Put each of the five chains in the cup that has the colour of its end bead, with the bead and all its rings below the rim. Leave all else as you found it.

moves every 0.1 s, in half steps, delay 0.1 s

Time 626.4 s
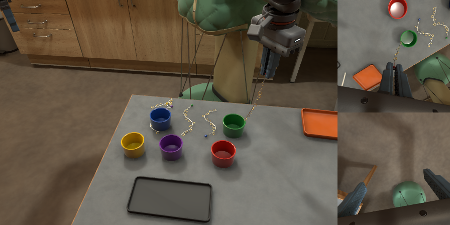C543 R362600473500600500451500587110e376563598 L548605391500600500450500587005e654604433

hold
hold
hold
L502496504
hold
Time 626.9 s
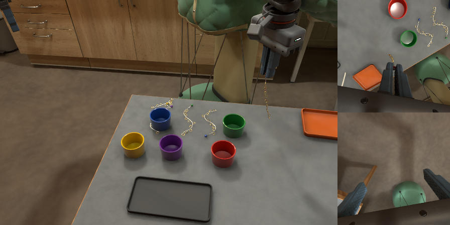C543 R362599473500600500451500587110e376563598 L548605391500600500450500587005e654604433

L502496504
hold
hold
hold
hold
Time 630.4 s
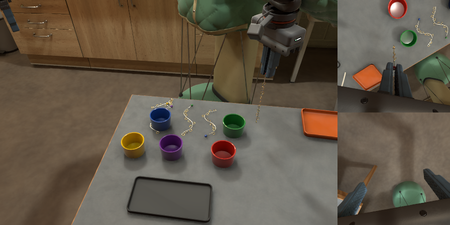C543 R362599473500600500451500587110e376563598 L548605391500600500450500587005e654605433

hold
hold
hold
hold
hold
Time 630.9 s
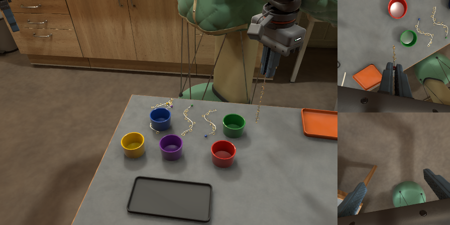C543 R362599473500600500451500587110e376563598 L548605391500600500450500587005e654605433

hold
hold
hold
hold
hold
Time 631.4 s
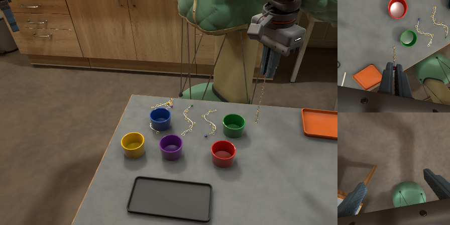C543 R362599473500600500451500587110e376563598 L548605391500600500450500587005e654605433

hold
hold
hold
hold
hold
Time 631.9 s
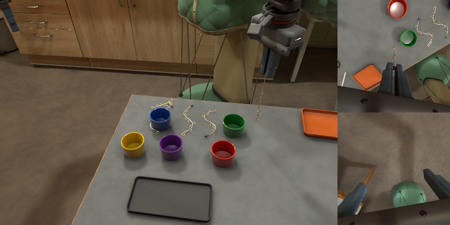C543 R362599473500600500451500587110e376563598 L548605391500600500450500587005e654605433

hold
hold
L499496501
L488496495
L474496484e472492474
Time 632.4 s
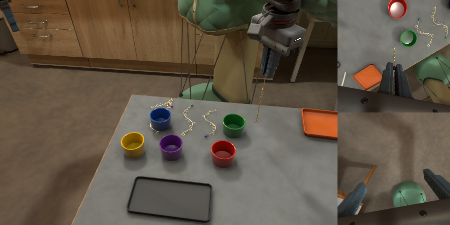C543 R362599473500600500451500587110e376563598 L548605391500600500450500587005e654604433

L461496475e459496465
L452496466e449496458
L438496458e439480451
L427496452e433472449
L433494454e436464454
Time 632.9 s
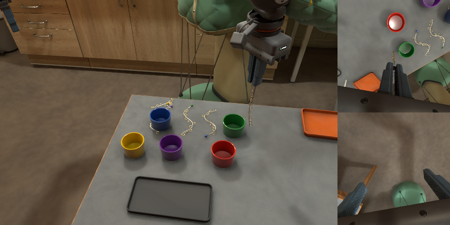C543 R362600473500600500451500587110e376563598 L537605382500600501450499587005e644603424

L445496462
L459496473
L470494480
R503496503 L483496489
hold
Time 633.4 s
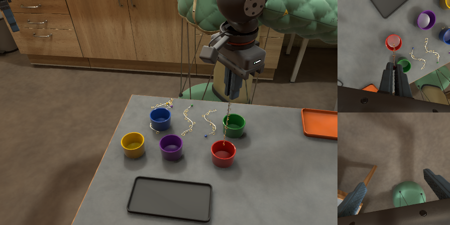C543 R362599473500600500451500587110e376563598 L523605372500600500450500587005e633595416

L500496503
hold
hold
R500498503
L500496503
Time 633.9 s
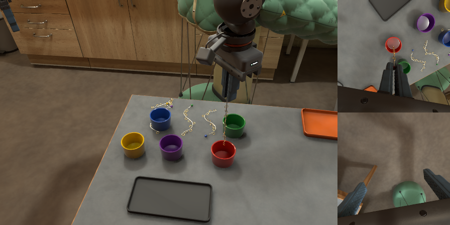C543 R362599473500600500451500587110e376563598 L522605372500600500450500587005e632595416

hold
hold
hold
hold
hold
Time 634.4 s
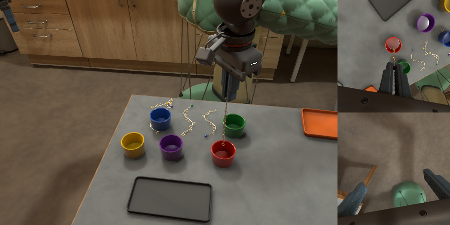C543 R362600473500600500451500587110e376563598 L522605372500600500450500587005e632595415

hold
hold
hold
hold
hold
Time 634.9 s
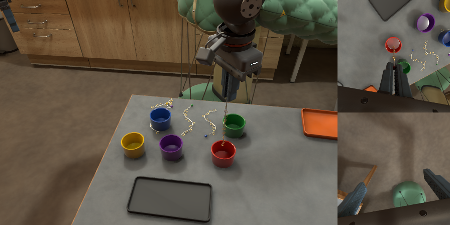C543 R362600473500600500451500587110e376563598 L522605372500600500450500587005e632595416

hold
hold
hold
hold
hold
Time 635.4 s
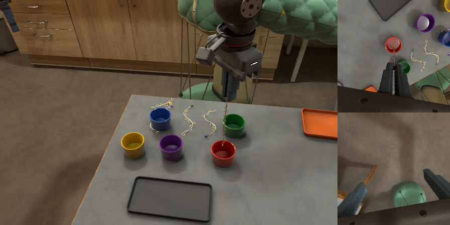C543 R362600473500600500451500587110e376563598 L522605372500600500450500587005e632595415

hold
hold
hold
hold
hold
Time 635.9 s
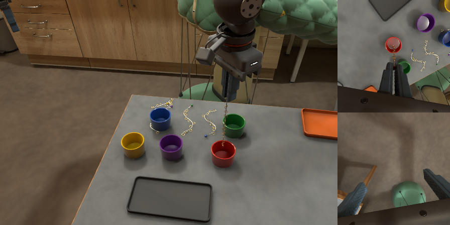C543 R362600473500600500451500587110e376563598 L522605372500600500450500587005e632595415

hold
hold
hold
hold
hold
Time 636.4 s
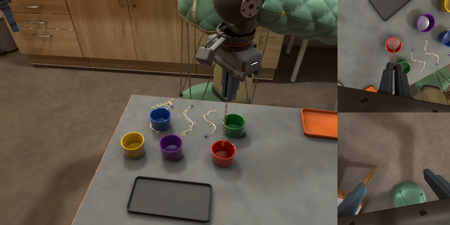C543 R362600473500600500451500587110e376563598 L522605372500600500450500587005e632595415

hold
hold
hold
hold
L500526503
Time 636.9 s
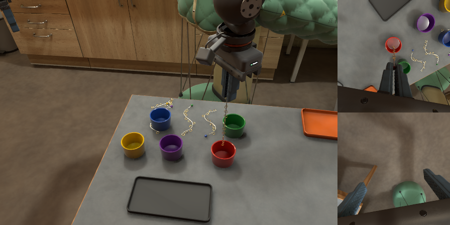C543 R362600473500600500451500587110e376563598 L522605372500600500450500587005e632595415

L501560501
L503586503
L501596501e507524507
L501600501
L501600501
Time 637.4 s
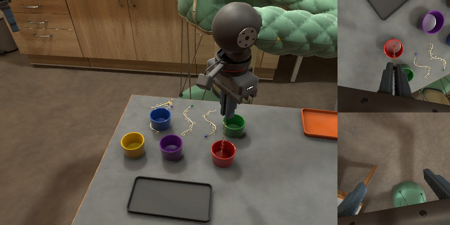C543 R362600473500600500451500587110e376563598 L522621372500600500450500587005e635599418

L500598503
L500596503e500516503
L500584503e499516501
L500564503e494504497
L500546503
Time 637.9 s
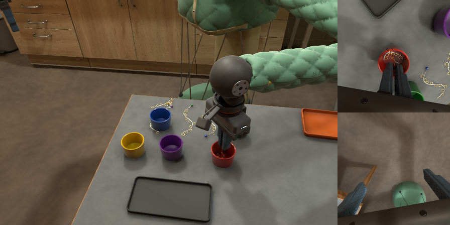C543 R362599473500600500451500587110e376563598 L522648371500600500450500587005e638606421

L503530503500502500510
L502512504
hold
hold
hold
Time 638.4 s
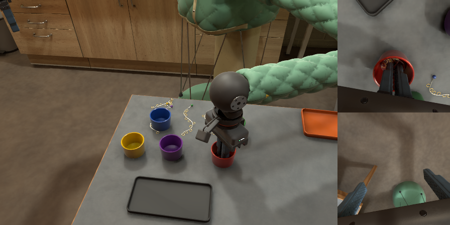C543 R362600473500600500451500587110e376563598 L522656372500600500451500587005e639607421

L501496501
hold
hold
hold
hold
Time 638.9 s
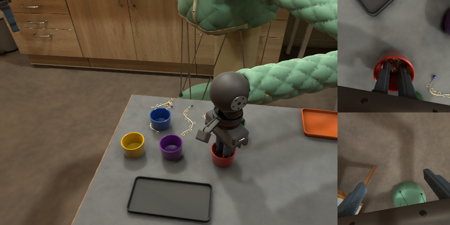C543 R362600473500600500451500587110e376563598 L522656371500600500451500587015e639607421

hold
hold
hold
hold
hold
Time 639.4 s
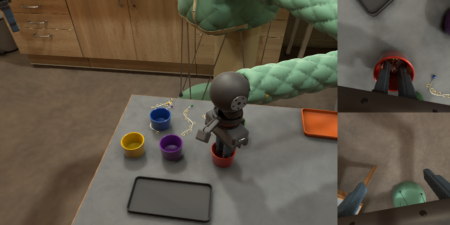C543 R362600473500600500451500587110e376563598 L522656371500600500451500587015e639607421

hold
L500454503
L497416509
L489414539
L481440573500500500508
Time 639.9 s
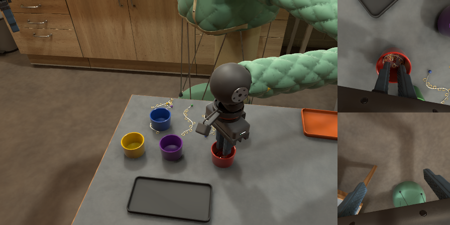C543 R362600473500600500451500587110e376563598 L522648372500600500451500587015e638607421

L475468594e491484492
L473482603e490478490
L471494604
L471500604
L470506606500500500500
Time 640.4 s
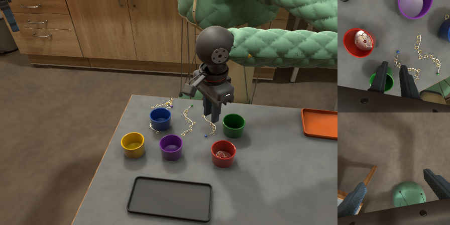C543 R362600473500600500451500587110e376563598 L515639394500600500451500587023e638605420

L471510604
L471518604
L473522600
L478528583
L485526557
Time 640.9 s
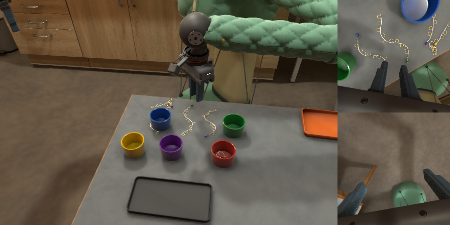C543 R362600473500600500451500587110e376563598 L507643420500600499451501587023e633601416

L494516530
hold
hold
L500496503
hold
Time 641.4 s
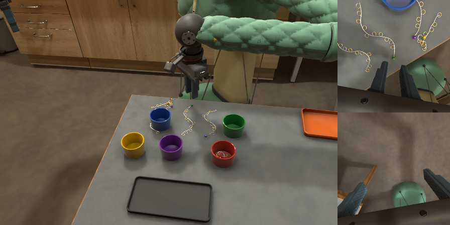C543 R362600473500600500451500587110e376563598 L505648428500600500451500587023e631598415

hold
hold
L499496501
hold
hold
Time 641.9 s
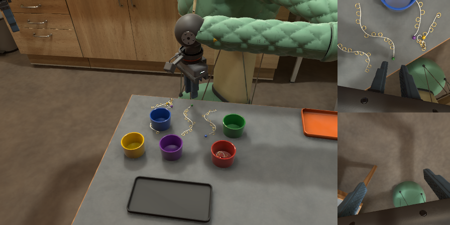C543 R362600473500600500451500587110e376563598 L505648428500600500451500587023e630598414

hold
hold
hold
hold
hold
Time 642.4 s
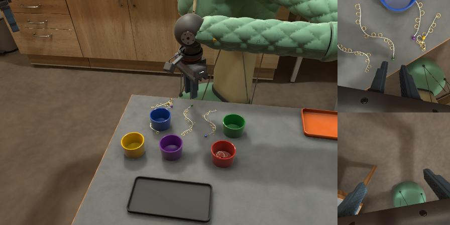C543 R362600473500600500451500587110e376563598 L504647428500600500451500587023e630598414

hold
L503532503
L504562501
L504560501
L503536503
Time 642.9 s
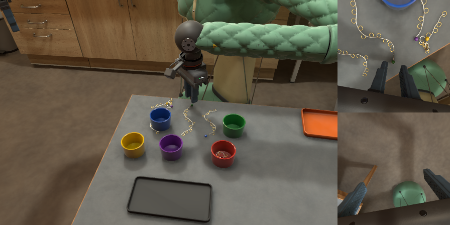C543 R362600473500600500451500587110e376563598 L505654428500600500451500587023e630598415

L502514504
L500502503
hold
L501496501500500500476
hold
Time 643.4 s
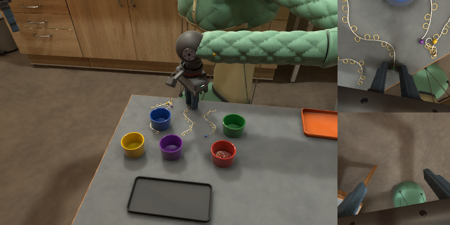C543 R362600473500600500451500587110e376563598 L505660428500600500451500587023e630598415

hold
L500496503
hold
hold
hold
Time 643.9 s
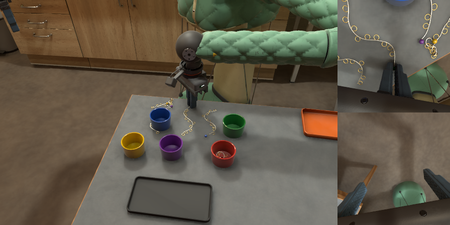C543 R362600473500600500451500587110e376563598 L505660428500600500451500587006e630598415

hold
hold
L501470501
L501440501
L502410504
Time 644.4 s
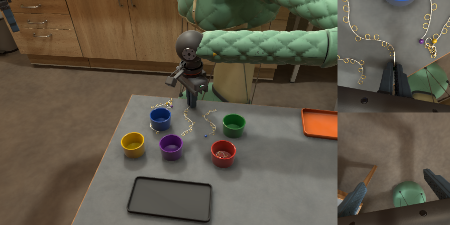C543 R362600473500600500451500587110e376563598 L505658428500600500451500587005e631599415

L500390503500502500500
L500382503500516500500
L503380500500532497500
L511384491500540497500
L522392479500540500500
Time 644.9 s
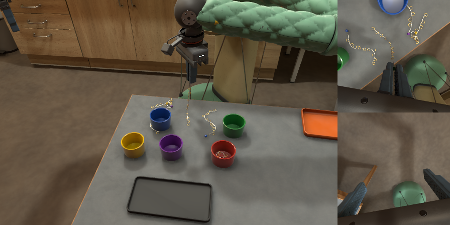C543 R362600473500600500451500587110e376563598 L505631428500600500461500592005e629597414

L533400468500540500500
L541412459500540500500
L552432444499542499500e516518509
L560456436499540499500e523526516
L556478440499534499500e525526517
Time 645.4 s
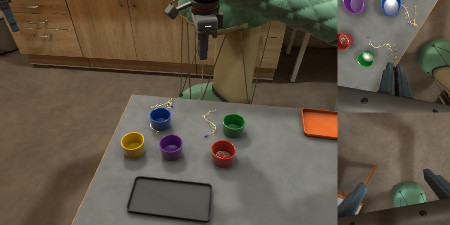C543 R362600473500600500451500587110e376563598 L514607418499600500497500600005e631600415

L548488452499528499500e528508517
L541498459499526499500e528494517
L538498459499528499500e526490516
L539498457499534499500e526494516
L538496462500538500500e520496513
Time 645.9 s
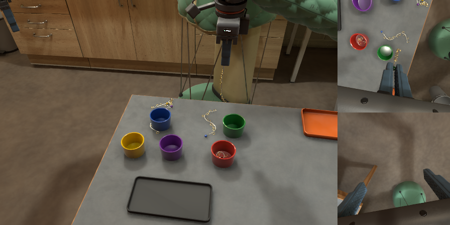C543 R362599473500600500451500587110e376563598 L526605404500600500525500597005e639604421

L533496468500540500500e517496511
L523496478500532500500e509494505
L511496491e500490500
hold
hold
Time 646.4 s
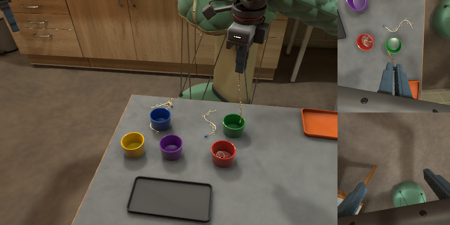C543 R362599473500600500451500587110e376563598 L533605397500600501551500586005e644604424

hold
hold
hold
hold
hold
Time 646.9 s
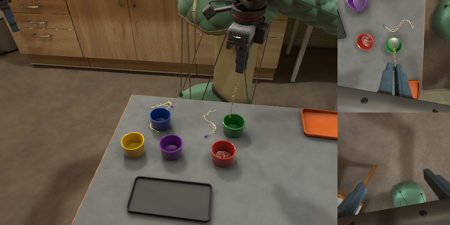C543 R362600473500600500451500587110e376563598 L533605397500600501550500586005e644604424

hold
hold
hold
hold
hold
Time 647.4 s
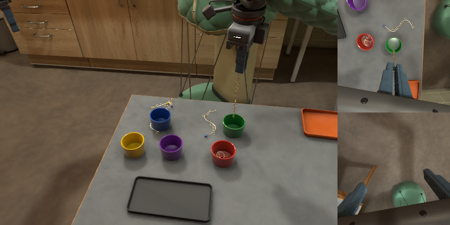C543 R362600473500600500451500587110e376563598 L533605397500600501550500586005e644604424

hold
hold
hold
hold
hold
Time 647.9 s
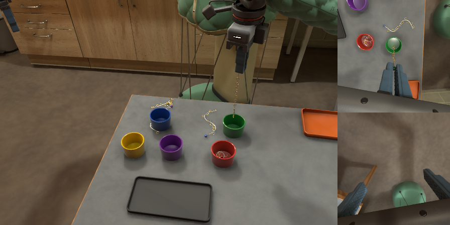C543 R362600473500600500451500587110e376563598 L533605397500600501550500586005e644604424

hold
hold
hold
hold
hold
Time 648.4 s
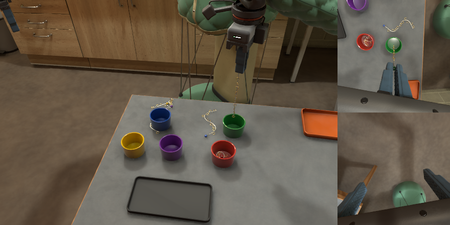C543 R362600473500600500451500587110e376563598 L533605397500600501550500586005e644604424

hold
hold
hold
hold
hold
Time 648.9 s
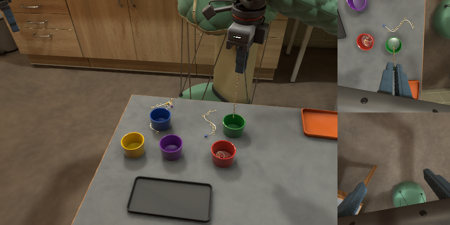C543 R362600473500600500451500587110e376563598 L533605397500600501550500586005e644604424

hold
hold
hold
hold
L500528503
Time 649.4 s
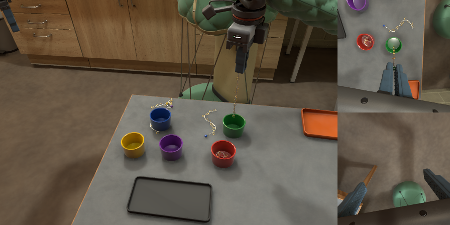C543 R362600473500600500451500587110e376563598 L533605397500600501550500586005e644604424

L500560503
L503584503
L503594503e512532517
L500598503e516530518
L499598501
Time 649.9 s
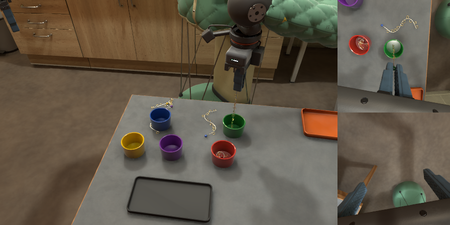C543 R362600473500600500451500587110e376563598 L534624397500600501550499586005e649612429

L500598503e515524516
L502598504e506534514
L502584504
L500564503
L500546503
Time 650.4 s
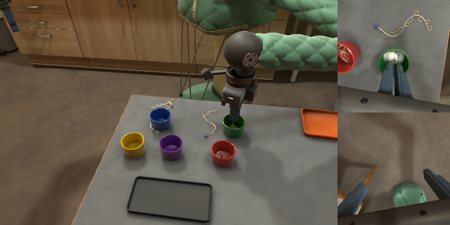C543 R362600473500600500451500587110e376563598 L533648397500600501550499586005e652618433

L501528501497500500510
L500512503
hold
hold
L501496501
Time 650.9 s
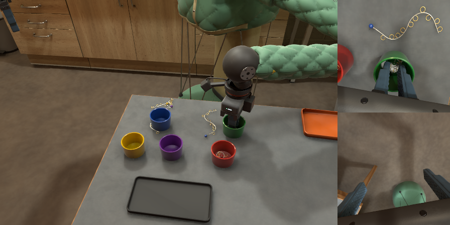C543 R362600473500600500451500587110e376563598 L533656397500600500550500586015e653619435

hold
hold
hold
hold
hold
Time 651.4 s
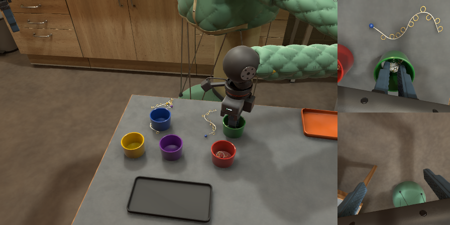C543 R362600473500600500451500587110e376563598 L533656397500600500550500586015e653619435

hold
hold
hold
hold
hold
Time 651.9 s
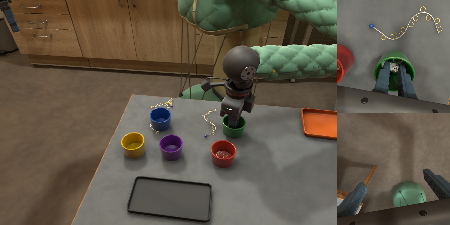C543 R362600473500600500451500587110e376563598 L533656397500600500550500586015e653619435

hold
hold
hold
hold
hold
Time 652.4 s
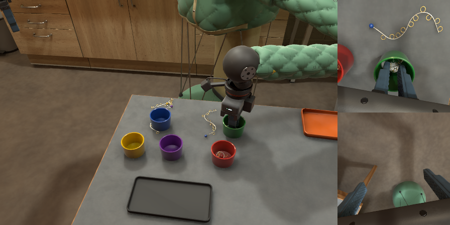C543 R362600473500600500451500587110e376563598 L533656397500600500550500586015e653619435

hold
hold
hold
hold
hold
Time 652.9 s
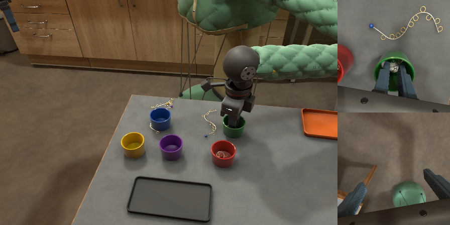C543 R362600473500600500451500587110e376563598 L533656397500600500550500586015e653619435

hold
hold
hold
L502490504
L500456503
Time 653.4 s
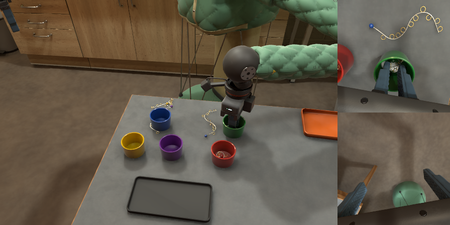C543 R362600473500600500451500587110e376563598 L533656397500600500550500586015e653619435

L496420504500502500500
L470418524500506500500e467464462
L441444546500510500508e453446448
L422466561500512500500e441434440
R500498503 L415482565500512500500
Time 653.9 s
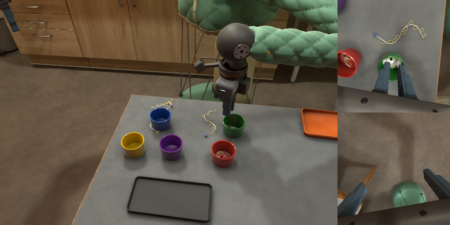C543 R362599473500600500451500587110e376563598 L527641401500600499554501584019e647614429

L413492567500512500500
L413498570501512501500
L415504568501512501500
L415510568501512501500
L415516565501512501500
